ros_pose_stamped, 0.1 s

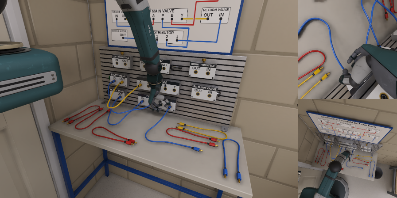R 641 -123 91, 36 -62 -70, -1 75 -66, 12, tips 17 28 106, 17 66 108, 6 43 74. Camera -61 -391 466, 82 42 -39, 47 -88 2
pose: {position: {x: 0.6411, y: -0.1227, z: 0.0912}, orientation: {x: -0.067, y: 0.920, z: -0.347, w: 0.168}}
gripper: {position: 0.0122}
thumb: {thumb_x: 0.0173, thumb_y: 0.0276, thumb_z: 0.1061}
index: {index_x: 0.0175, index_y: 0.0664, index_z: 0.1083}
middle: {middle_x: 0.0060, middle_y: 0.0433, middle_z: 0.0741}

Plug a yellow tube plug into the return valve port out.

pose: {position: {x: 0.6386, y: -0.1287, z: 0.0929}, orientation: {x: 0.016, y: 0.926, z: -0.342, w: 0.161}}
gripper: {position: 0.0132}
thumb: {thumb_x: 0.0172, thumb_y: 0.0275, thumb_z: 0.1061}
index: {index_x: 0.0175, index_y: 0.0663, index_z: 0.1082}
middle: {middle_x: 0.0058, middle_y: 0.0431, middle_z: 0.0741}
